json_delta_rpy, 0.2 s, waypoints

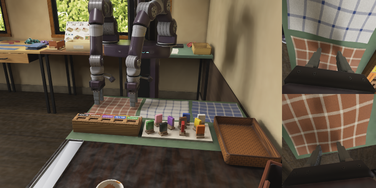R 433 -137 27, 1 0 -100, 100 3 1, 50. L 424 59 29, 0 0 -100, 100 3 0, 50. Base. Camera 1559 332 525, -91 -19 -36, -20 98 0

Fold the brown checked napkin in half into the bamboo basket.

{"right": {"position": {"x": -0.1, "y": -0.3, "z": -8.3}, "rotation": {"roll": 0.0, "pitch": -0.1, "yaw": 0.0}}, "left": {"position": {"x": 1.1, "y": 0.7, "z": -9.3}, "rotation": {"roll": 0.0, "pitch": 0.0, "yaw": -0.4}}}
